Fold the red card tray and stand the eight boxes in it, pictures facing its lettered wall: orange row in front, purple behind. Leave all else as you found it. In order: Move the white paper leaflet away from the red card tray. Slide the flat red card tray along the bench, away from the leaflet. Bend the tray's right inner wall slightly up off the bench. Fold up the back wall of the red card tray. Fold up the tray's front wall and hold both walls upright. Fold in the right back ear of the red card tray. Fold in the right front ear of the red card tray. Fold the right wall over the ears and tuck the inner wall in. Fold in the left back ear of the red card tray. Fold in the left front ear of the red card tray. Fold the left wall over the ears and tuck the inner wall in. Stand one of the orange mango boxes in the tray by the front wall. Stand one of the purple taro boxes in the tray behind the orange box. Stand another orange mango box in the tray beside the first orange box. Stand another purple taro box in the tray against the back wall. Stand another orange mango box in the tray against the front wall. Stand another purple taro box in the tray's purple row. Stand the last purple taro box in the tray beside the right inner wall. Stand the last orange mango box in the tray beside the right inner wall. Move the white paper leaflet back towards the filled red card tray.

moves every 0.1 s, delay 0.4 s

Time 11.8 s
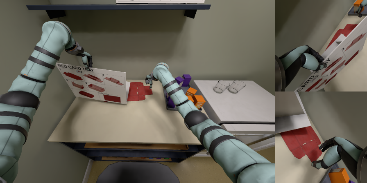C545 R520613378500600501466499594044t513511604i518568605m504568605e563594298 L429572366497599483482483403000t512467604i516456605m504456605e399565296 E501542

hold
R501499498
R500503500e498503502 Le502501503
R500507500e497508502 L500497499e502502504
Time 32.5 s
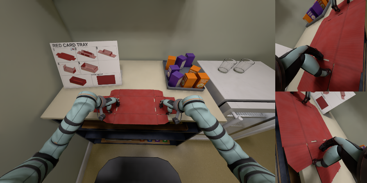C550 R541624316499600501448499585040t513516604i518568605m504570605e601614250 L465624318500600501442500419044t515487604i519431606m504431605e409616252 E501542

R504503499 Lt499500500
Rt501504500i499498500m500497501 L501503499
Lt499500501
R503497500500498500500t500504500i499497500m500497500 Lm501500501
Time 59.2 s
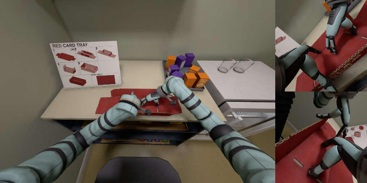C550 R519625325497600501400497500081t513492602i518589604m503590606e589604276 L495616318500600505502505400081t514531588i518410604m504370585e437615271 E501542

hold
hold
hold
Lm500499499
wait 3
Lm500501500
hold
Lm500501501
hold
hold
Rt501501500
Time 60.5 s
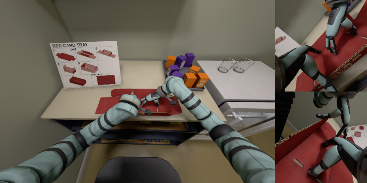C550 R519625325497600500400497500081t513492602i518589604m503590605e589603276 L495616318500600505502505400081t514531588i518410604m504370584e437615271 E501542

hold
hold
Rt502501501
Rm499501500
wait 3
L499497510501501500500
L498496520502503500500
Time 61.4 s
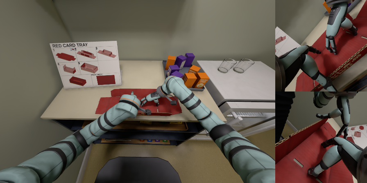C550 R519625325497600500400497500081t513492603i518589604m503589605e589603277 L495616318500600505502505400081t514531588i518410604m504371585e437615271 E501542

L498497522502502500500e485483519
Rm498501501 L498499521503500500500
L499501521
L499504519
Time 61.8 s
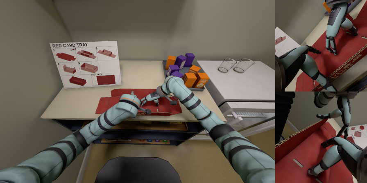C550 R519625325498600501400498500081t513492603i518589604m504590605e589603277 L495616321500600506501506400081t514532588i518410604m504371585e435612275 E501542

Rt501501500 L499507513495501499500
L500508505490501499500
Rm498502501 L500506501490500500500
L499504498492500500500
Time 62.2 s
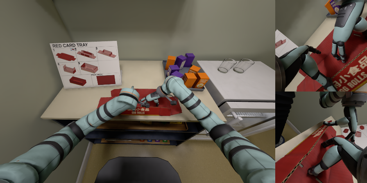C550 R519625325497600501400497500081t513493603i518589604m503590605e589603277 L495616330499600509500509400081t514532588i518410604m504371585e431607280 E501542

L499499491495500500500i500498499
L499496485m500501501
L499495482m500504504
L499495483501500500500m500506506
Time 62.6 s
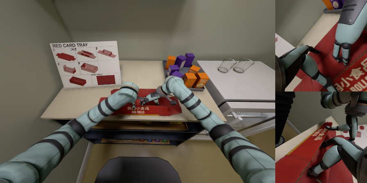C550 R519625325497600501400497500081t513493603i518589604m503590605e589603277 L495619331500600496500496400081t514532588i518410604m504371585e434606281 E501542

L499496488502500500500m500508507
L499496493m500506507e499501499
L499496497
L500498499
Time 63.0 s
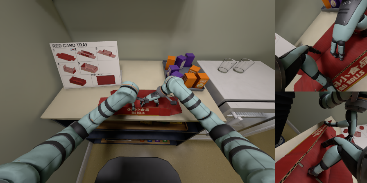C550 R519625325497600501400497500081t513493603i518589604m503590605e589603277 L495617326500600493500493400081t514532588i518411604m504370584e435608279 E501542

L500501499498500500500
L499503499496500500500
Lm500496495
Lm500494493
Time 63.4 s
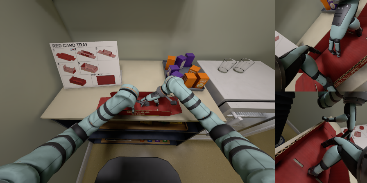C550 R519625325497600500400497500081t513493603i518589604m503590605e589603276 L495615323500600495500495400081t514531588i518411604m504375589e436610278 E501542

Li500498499m500494492
hold
Lm500499498
Lm500498497
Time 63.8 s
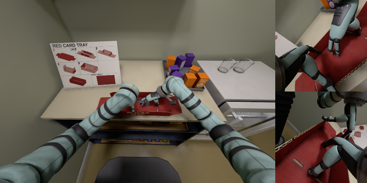C550 R519625325497600501400497500081t513493603i518589604m503590605e589603277 L495616323500600492500492400081t514531588i518411604m504372587e436610278 E501542

hold
Rt502501500 Lm500503505
Lm500506509
Lm500509512
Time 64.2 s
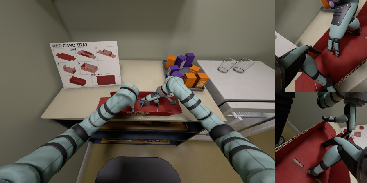C550 R519625325497600501400497500081t513493603i518589604m503590605e589603277 L495616322500600492500492400081t514532588i518412604m504366579e437610277 E501542

Lm500510512
Rm499501500
Lm500504505
hold
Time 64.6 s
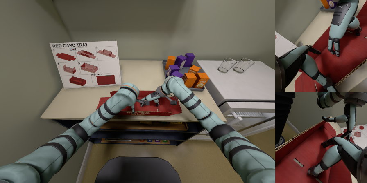C550 R519625325497600501400497500081t513493603i518589604m503590605e589603277 L495616322500600491500491400081t514532588i518412604m504366579e437610277 E501542

hold
hold
hold
hold
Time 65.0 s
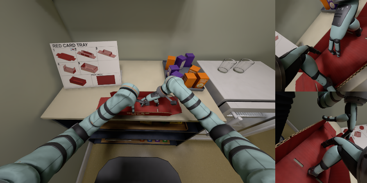C550 R519625325497600501400497500081t513493603i518589604m503590605e589603277 L495615323500600493500493400081t514531588i518412604m504370585e436610278 E501542

hold
hold
hold
Rm498501501
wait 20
Rt502501500
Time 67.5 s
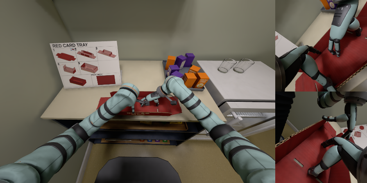C550 R519625325497600501400497500081t513492602i518589604m504590605e589603277 L495616323500600493500493400081t514531588i518410604m504370584e436610278 E501542

hold
Rm498500501
hold
hold
hold
hold
hold
hold
hold
Rm499500501
hold
Rt503501500
hold
hold
hold
hold
Rm498500501
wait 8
R499490499t501509504i500495501m499497500
R499474499t500516503i500490501m500491500
R499463500t498517502i500486501m501488500 Lm500499498
R500461500500501501500t498509500i500488500m501488500e504482513 Lm500497495
R506466505501503507500t499506499i500489500m500488500e505492503 Lm500495493
R513473511502504513500t500505499i500491500m500488500e508502493 Lm500496493
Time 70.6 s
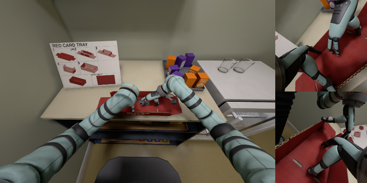C550 R519621325498600500400498500078t515497604i518586605m502588606e590602277 L495615322500600493500493400081t514532588i518410604m504369584e437610277 E501542

R518483515503505518500t500501500i500496500m500495500 Lm500496493
R520492518503507521500t500502500i500497500m500495500 L500501499m499498496
R521496519504507522500t500510499i500493499m500496499
R520497519504507522500t500501500i500498500m500498500
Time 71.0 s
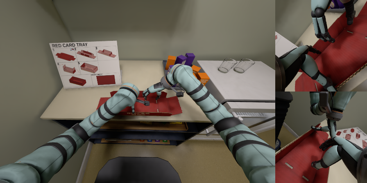C550 R521606327491600502400491503048t513511605i518570606m503572605e593596281 L495616322500600492500492400081t514532588i518410604m504366578e437610277 E501542

R520497518504507521500t500506499i500495499m500496499
R520497518504507521500t500496500i500502500m500499500
R520497518504508521500
R519499518503507521500m500501500e483514494
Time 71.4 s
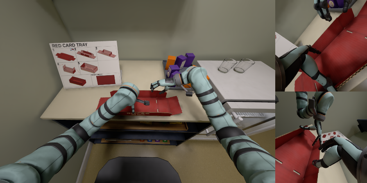C550 R530602336456590509411456512034t513517604i518563605m503565605e594604272 L495616322500600491500491400081t514532588i518410604m503364575e437610277 E501542

R515506514503506517500
R510516509502504512500m500501500
R505525501501502506500
R502529494
